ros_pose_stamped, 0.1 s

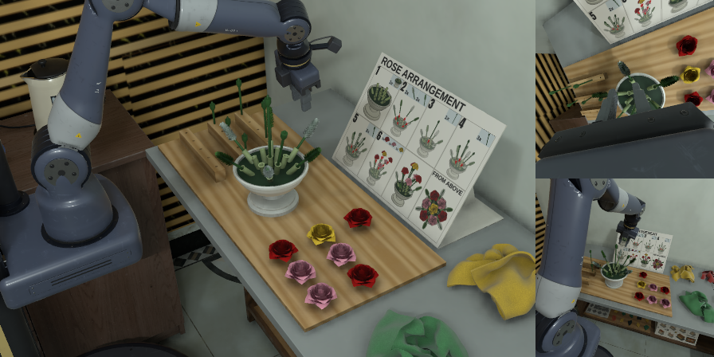R 579 -68 1094, 20 23 -95, 0 -97 -23, 29. Base. Camera -77 -1223 1841, 35 73 -58, 88 -47 -6
pose: {position: {x: 0.5790, y: -0.0684, z: 1.0939}, orientation: {x: -0.988, y: 0.010, z: -0.103, w: 0.116}}
gripper: {position: 0.0294}
base: {forward: 0.0000, left: 0.0000, turn_left: 0.000}

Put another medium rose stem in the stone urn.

pose: {position: {x: 0.6031, y: -0.0243, z: 1.0813}, orientation: {x: -0.990, y: 0.007, z: -0.105, w: 0.091}}
